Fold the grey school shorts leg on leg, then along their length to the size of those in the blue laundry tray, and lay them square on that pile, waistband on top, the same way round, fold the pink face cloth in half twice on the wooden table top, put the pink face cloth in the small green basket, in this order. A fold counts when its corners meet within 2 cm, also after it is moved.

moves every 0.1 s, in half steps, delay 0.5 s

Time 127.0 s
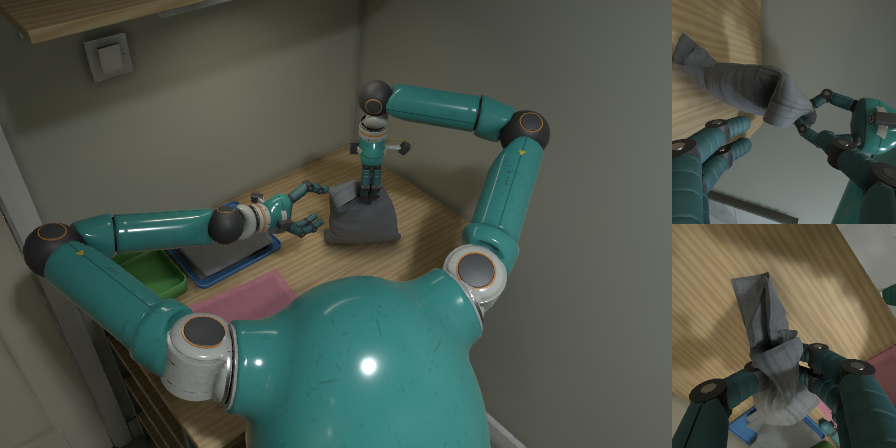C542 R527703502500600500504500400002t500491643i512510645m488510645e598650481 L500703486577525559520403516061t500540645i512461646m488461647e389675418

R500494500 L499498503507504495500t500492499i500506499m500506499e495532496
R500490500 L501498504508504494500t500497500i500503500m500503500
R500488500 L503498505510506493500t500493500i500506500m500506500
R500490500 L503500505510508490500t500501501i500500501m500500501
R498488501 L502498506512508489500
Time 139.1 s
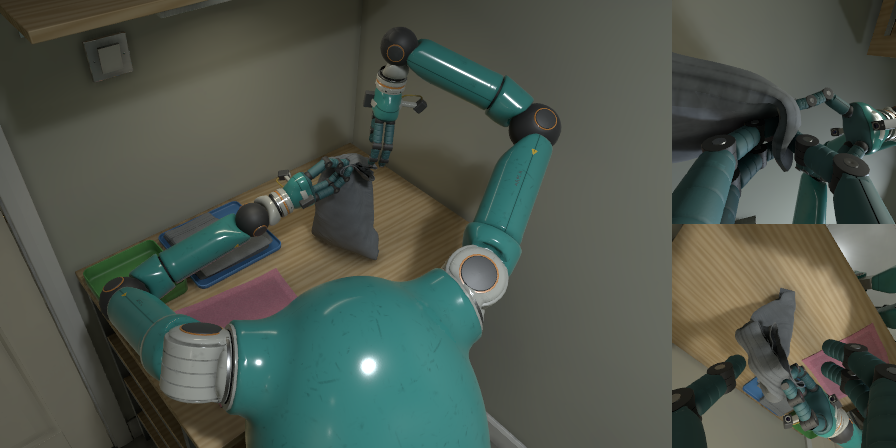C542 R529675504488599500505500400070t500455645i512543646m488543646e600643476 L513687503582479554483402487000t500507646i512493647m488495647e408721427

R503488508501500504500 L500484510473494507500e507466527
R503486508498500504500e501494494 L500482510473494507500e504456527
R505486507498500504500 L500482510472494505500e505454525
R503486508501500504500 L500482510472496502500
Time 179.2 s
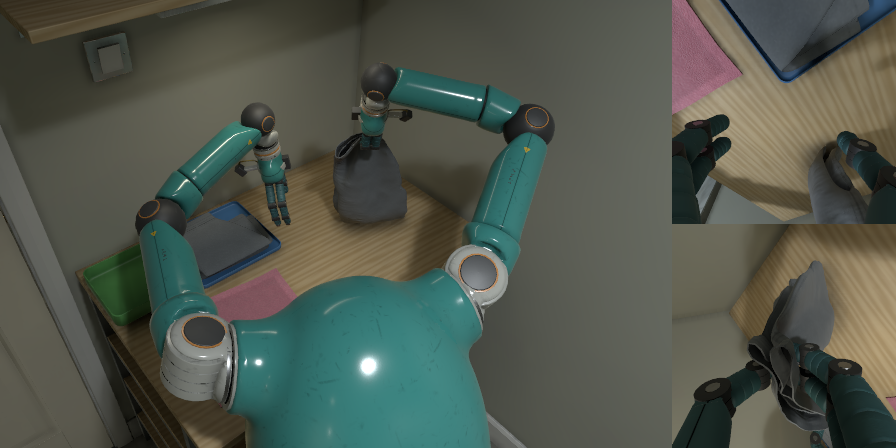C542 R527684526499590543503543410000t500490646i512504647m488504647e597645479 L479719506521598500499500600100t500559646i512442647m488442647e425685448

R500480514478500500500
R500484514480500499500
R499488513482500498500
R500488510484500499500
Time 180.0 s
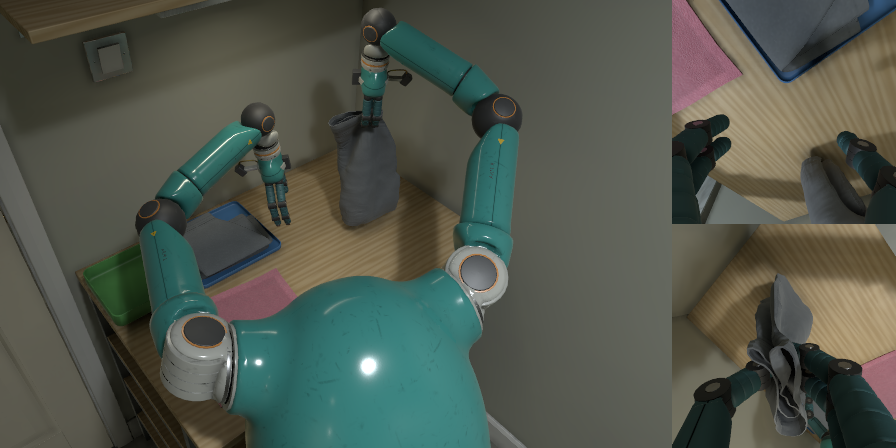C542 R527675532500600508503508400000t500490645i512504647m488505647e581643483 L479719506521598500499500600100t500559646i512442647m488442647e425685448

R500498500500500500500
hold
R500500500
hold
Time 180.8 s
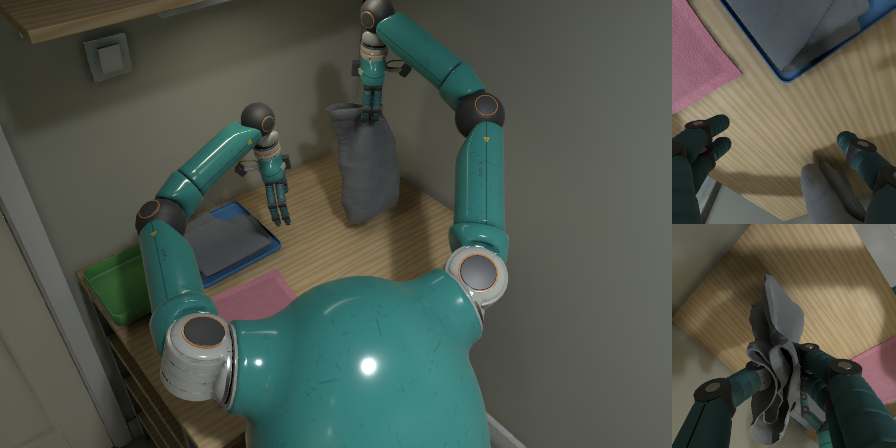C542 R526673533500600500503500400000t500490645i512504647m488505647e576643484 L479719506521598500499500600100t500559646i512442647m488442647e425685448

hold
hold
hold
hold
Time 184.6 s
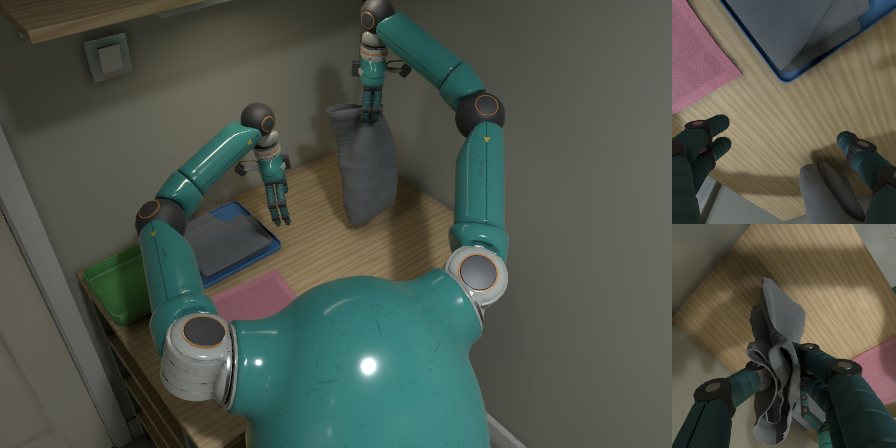C542 R527673533500600500503500400000t500490645i512504647m488505647e576643484 L479719506521598500499500600100t500559646i512442647m488442647e425685448

R500520483
R496520481497500499500
R495520479e512500496
R492520479t500525486
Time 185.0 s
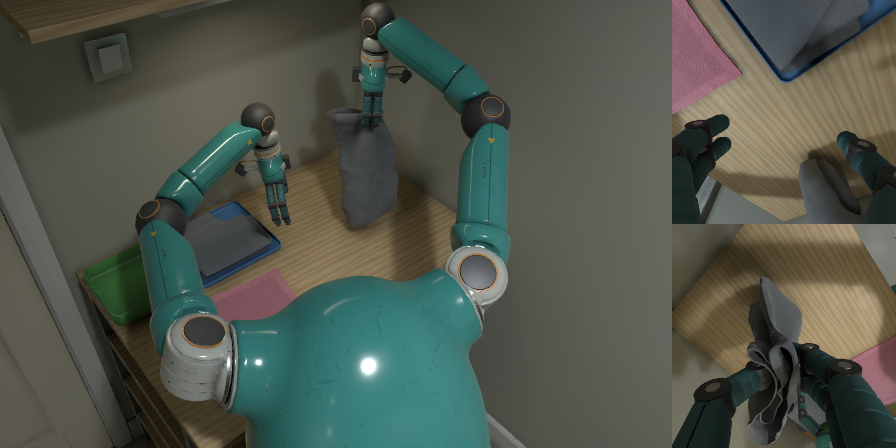C542 R527677530500600499502499400000t500490645i512504647m488505647e580644484 L479719506521598500499500600100t500559646i512442647m488442647e425685448

R490520475
R487522475
R486522473498502501500
R483520473
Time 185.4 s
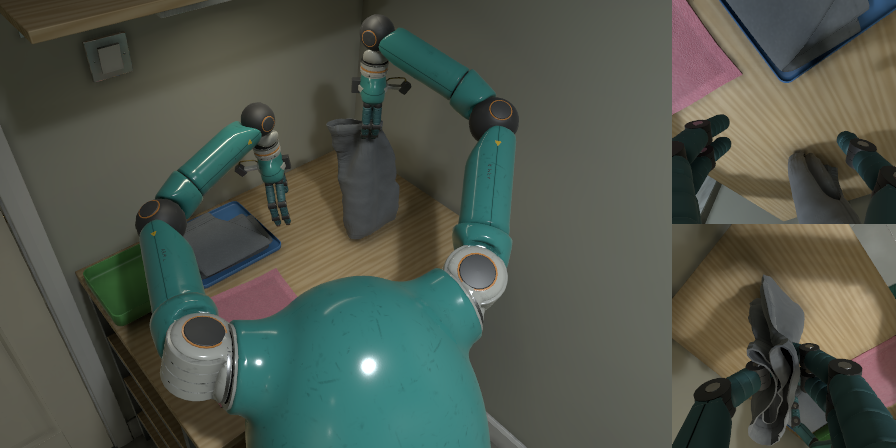C542 R526682526500600499503499400000t500490645i512504647m488505647e584645484 L479719506521598500499500600100t500559646i512442647m488442647e425685448

R483520473
R482522471497500499500
R484524470
R486524469
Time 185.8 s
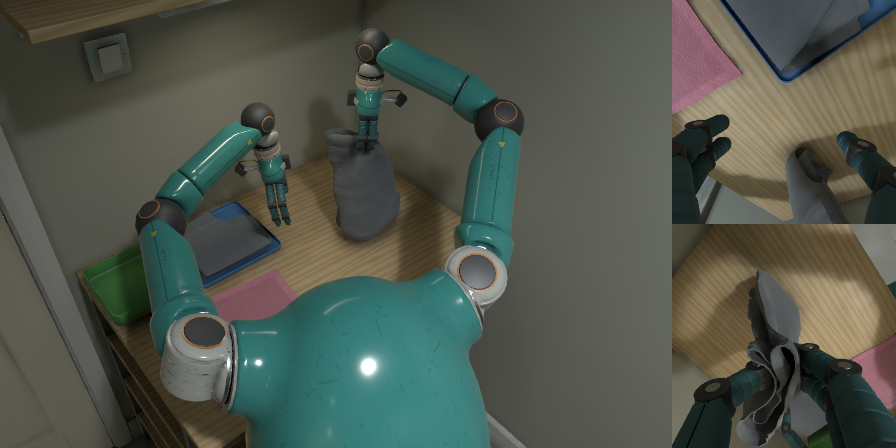C542 R524686520500600498502498400000t500490645i512504647m488505647e586646484 L479719506521598500499500600100t500559646i512442647m488442647e425685448

R488524469
R490526468498502501500
R492526467e506498498
R494526467
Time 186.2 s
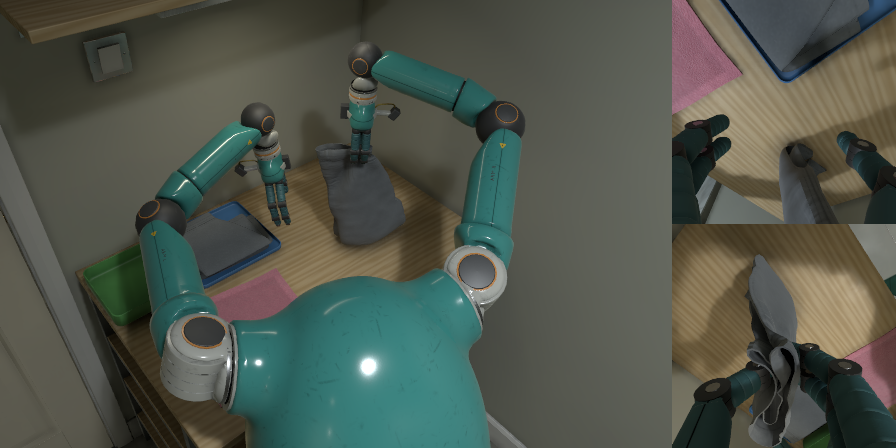C542 R520691514500600497502497400000t500490645i512504647m488505647e586647484 L479719506521598500499500600100t500559646i512442647m488442647e425685448

R496526466
R498528465497500499500
R498524465
R498526465498502501500
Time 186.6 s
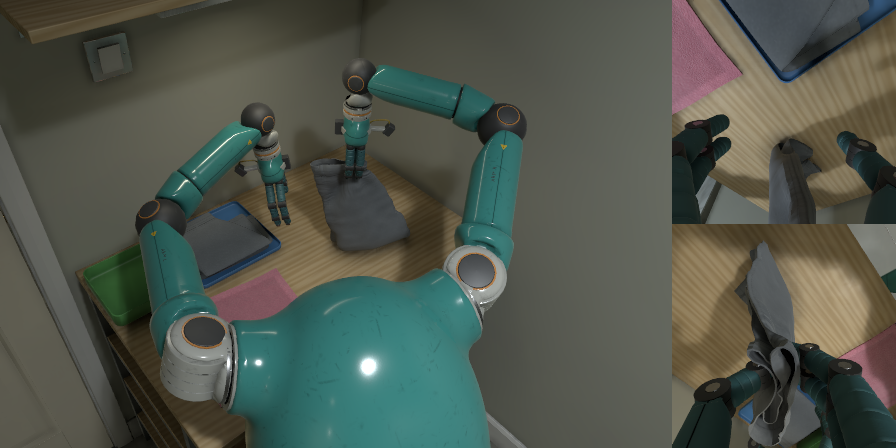C542 R518697506500600496501496400000t500490645i512504647m488505647e588648484 L479719506521598500499500600100t500559646i512442647m488442647e425685448

R500526466
R500526466
R500524466497500499500
R500522466
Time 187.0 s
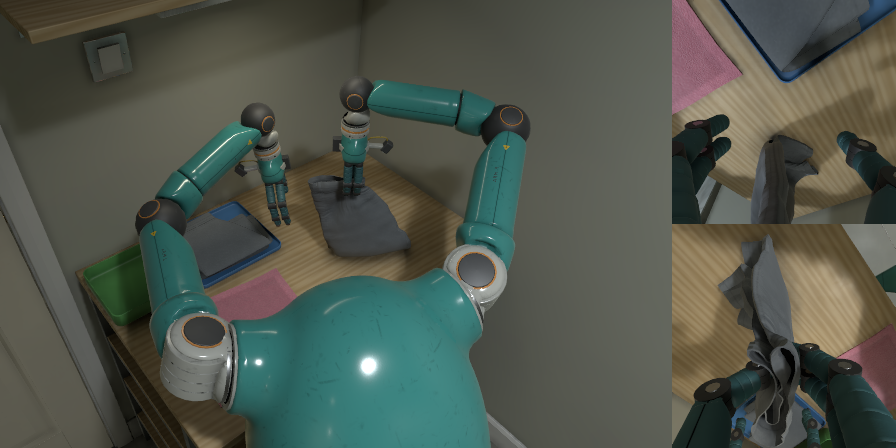C542 R517703499500600496501496400000t500490645i512504647m488505647e590649484 L479719506521598500499500600100t500559646i512442647m488442647e425685448

R502522464e505498497
R503522466
R502520467498502501500
R500520468
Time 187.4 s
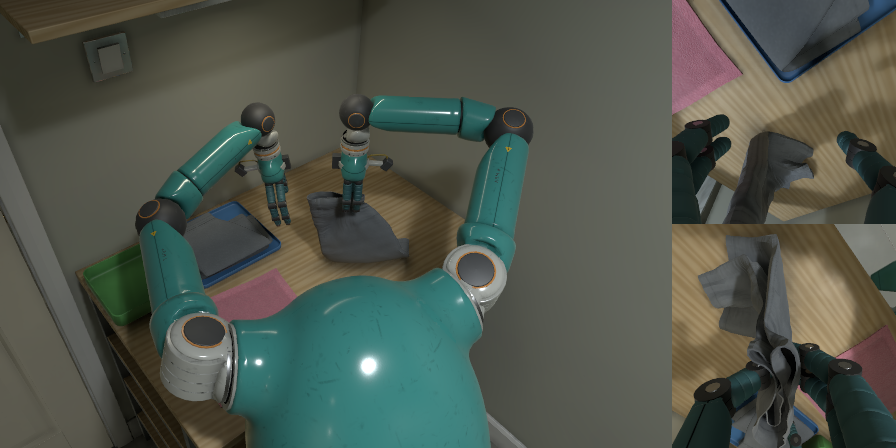C542 R517709491500600495500495400000t500490645i512504647m488505647e591651484 L479719506521598500499500600100t500559646i512442647m488442647e425685448

R502520467
R503518469499500498500
R501518470
R501518473
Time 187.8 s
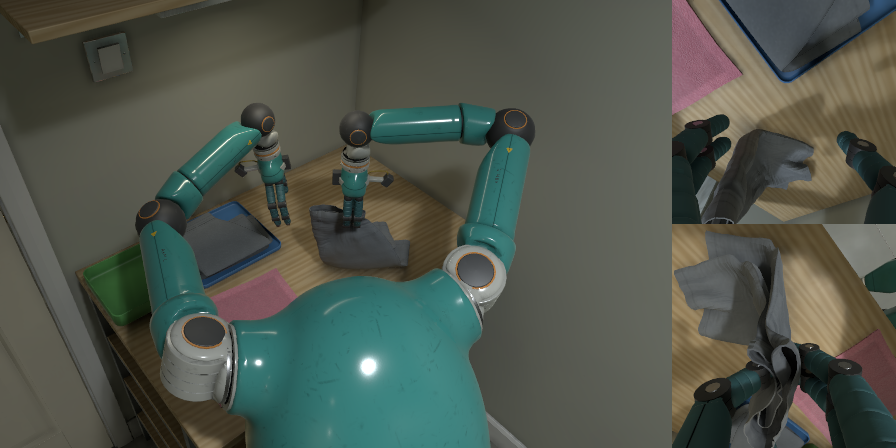C542 R518714484500600494499494400000t500490645i512504647m488505647e592651484 L479719506521598500499500600100t500559646i512442647m488442647e425685448

R501516473498502501500
R502514474
R503514476
R501512477e494494499
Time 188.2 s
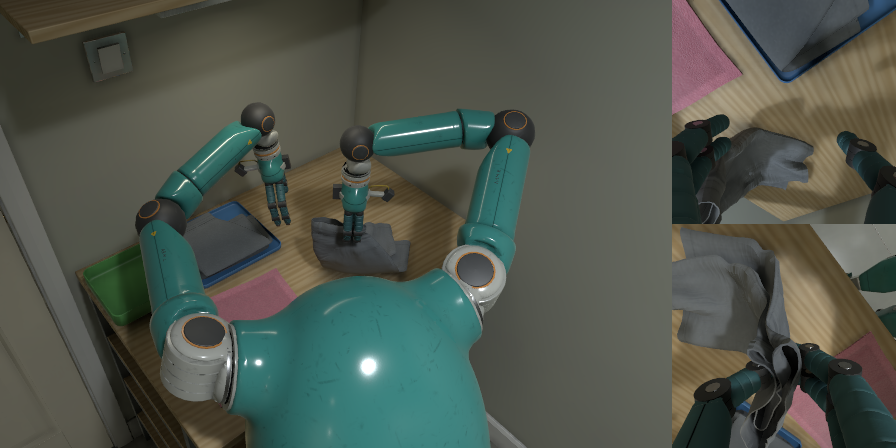C542 R518718477500600494499494400000t500490645i512504647m488505647e592652484 L479719506521598500499500600100t500559646i512442647m488442647e425685448

R501512477
R501510480
R503510483497500499500
hold
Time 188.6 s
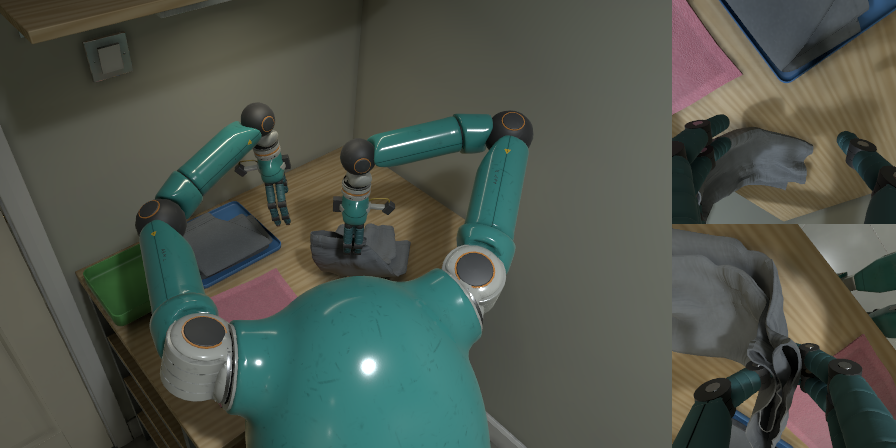C542 R518722471500600493498493400000t500490645i512504647m488505647e592653485 L479719506521598500499500600100t500559646i512442647m488442647e425685448

R501500497
hold
hold
R500500500
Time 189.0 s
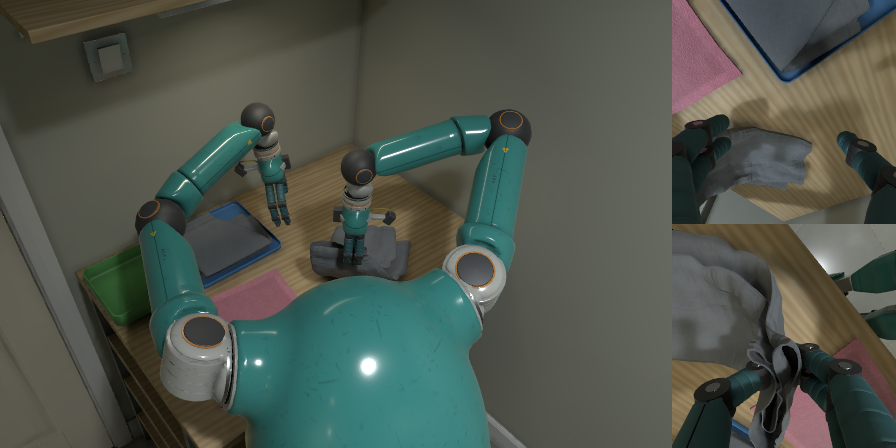C542 R519724467500600493498493400000t500490645i512504647m488505647e591652485 L479719506521598500499500600100t500559646i512442647m488442647e425685448

hold
hold
L506500505506508501500t500493500i500505500m500505500
L515502511508516502500t500486500i500512500m500512500
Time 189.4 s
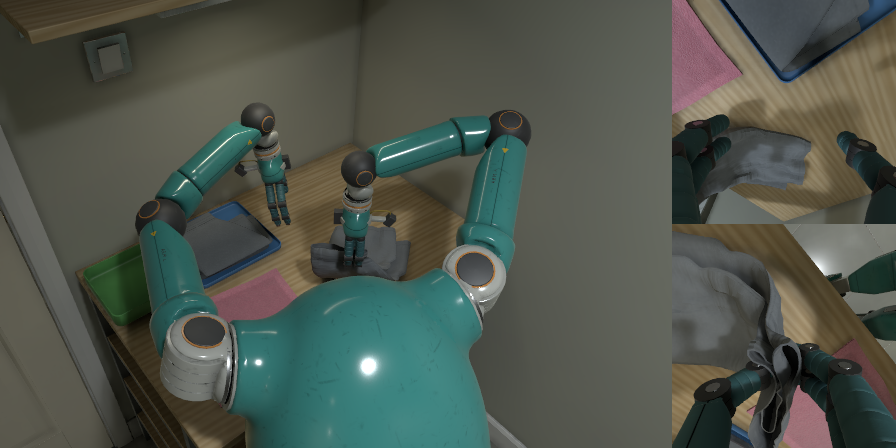C542 R519724466500600492498492400000t500490645i512504647m488505647e591652485 L479719506521598500499500600100t500559646i512442647m488442647e425685448

L521504512509520503500i500512500m500512500
L524504513511522505500i500512500m500512500
R502500499 L524504513512522504500i500512500m500512500
L524506513511522502500t500498500i500512500m500512500
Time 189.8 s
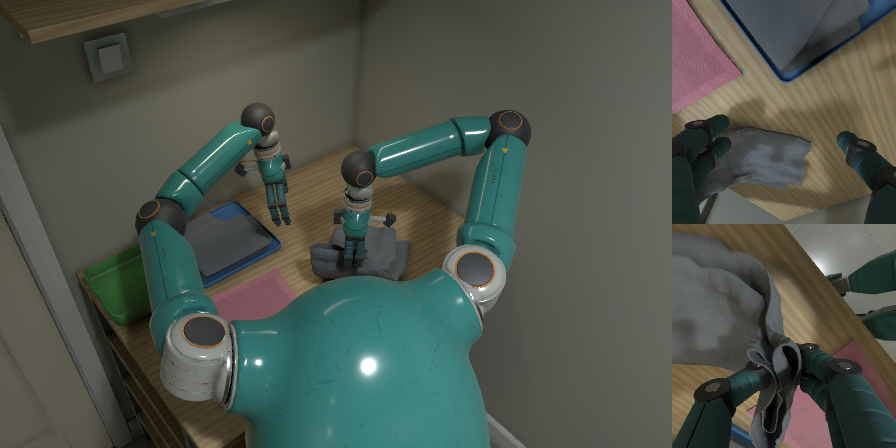C542 R519724466500600492498492400000t500490645i512504647m488505647e591652485 L479719506521598500499500600100t500559646i512442647m488442647e425685448

R502500499 L524506513511524502500t500495500i500512500m500512500
L525506512512524504500t500493500i500512500m500512500
R503500501 L528506512514526503500t500489500i500512500m500512500
L528506512514526503500t500488500i500505500m500505500
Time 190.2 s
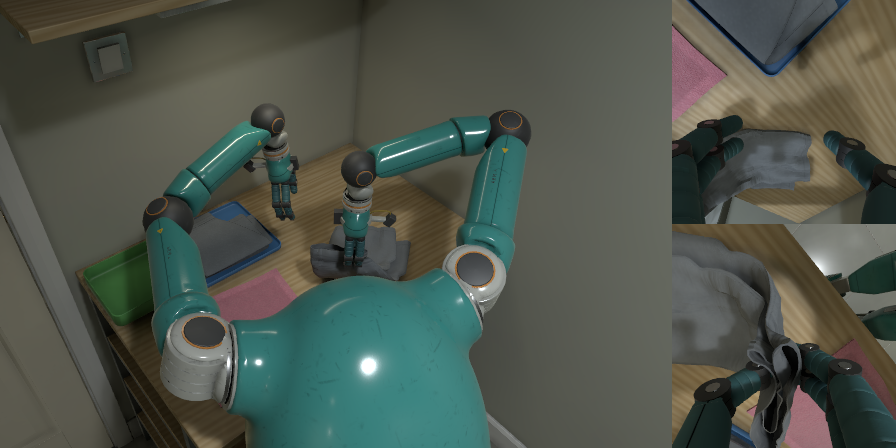C542 R519724466500600492498492400000t500490645i512504647m488505647e591652485 L484720509518598505515492599073t500546646i512455647m488455647e428685449

R502500499 L528508512515526504500t500488500i500505500m500505500
R502500499 L530510511513528505500t500498500i500501500m500501500
R502500499 L530508511513528505500t500494499i500508499m500508499
R503502498 L531508510515528504500t500496500i500502500m500502500
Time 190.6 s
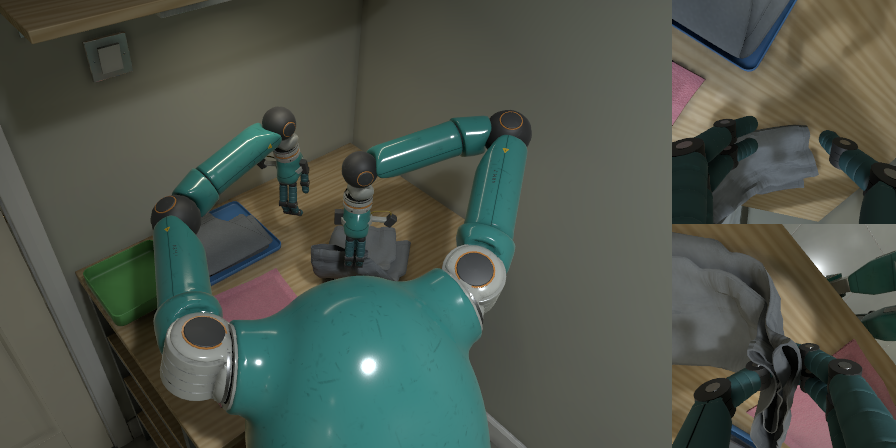C542 R519724466500600492498492400000t500490645i512504647m488505647e591652485 L490721512518598511533484593054t500540646i512470647m488469647e432685451

L531510510517530503500t500493498i500504499m500504499
R503500501 L533512509514530503500t500484495i500510497m500510497
R503500501 L532510507515530504500t500498500i500501500m500501500
L532510507515530504500i500496501m500497501
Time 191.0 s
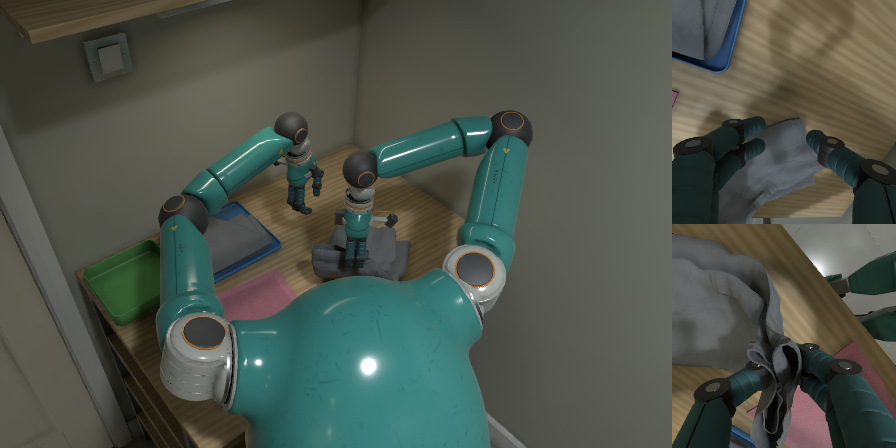C542 R520724466500600492498492400000t500490645i512504647m488505647e592652485 L497723515517597518554475580037t500530646i512476647m488476647e436685452

R502500499 L532512507515532504500
R502500499 L532512507517532503500i500496501m500496501
R503500501 L533512506517532503500
R504500499 L533512506515530504500
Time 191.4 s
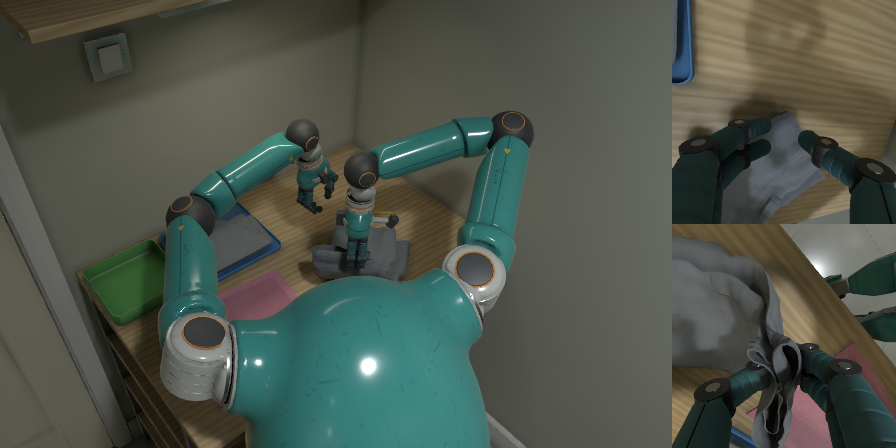C542 R520725466500600492498492400000t500490645i512504647m488505647e592653484 L503725517519595524570470565019t500519643i512483645m488483645e438686452

L533512506516530506500
R502500499 L532512504518532505500
R502500499 L531512503517534503500
R503500501 L531514503515532504500
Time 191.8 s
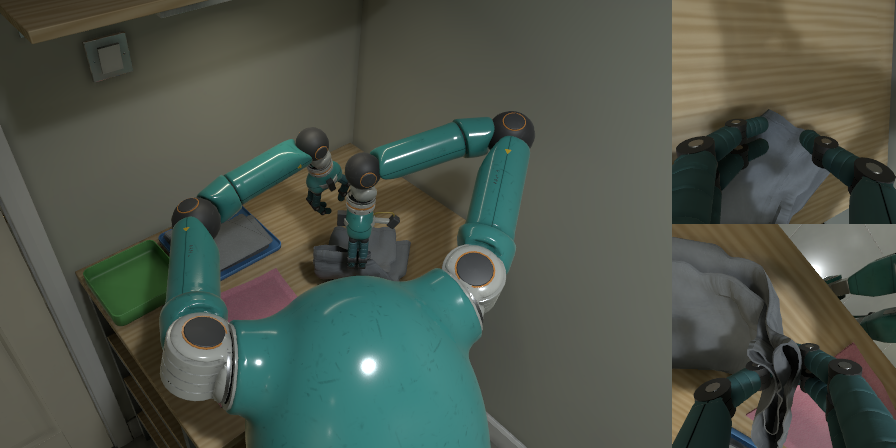C542 R521725466500600492498492400000t500490645i512504647m488505647e593653484 L511728519524592531585465539029t500523645i512477647m488478647e441688453

R503500501 L531514503515532504500
R504502499 L531514503515532504500
L528512502518532505500
R502500499 L528512502518532505500
